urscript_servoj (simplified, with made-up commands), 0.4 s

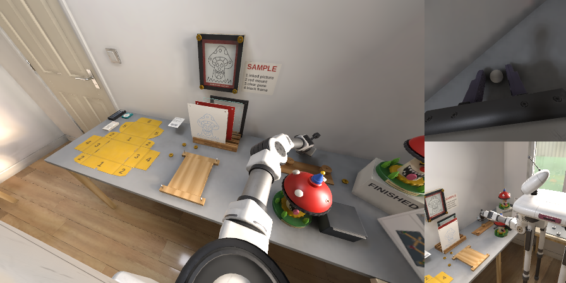R joints 4 90 127 44 82 23 -27, 1005 -323 780, 61 -34 -72, -50 -86 -1, 38. Torso joints 619. Base. Head 18 43. Camera 249 26 1416, 70 23 -68, 31 -95 0
servoj([0.0630, 1.5649, 2.2158, 0.7614, 1.4377, 0.4030, -0.4636])
rq_move(167)
set_torso([0.619])
set_base([0.000, 0.000, 0.0000])
set_head([0.3134, 0.7445])

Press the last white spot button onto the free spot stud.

rq_move(255)
set_base([0.000, 0.000, 0.0006])
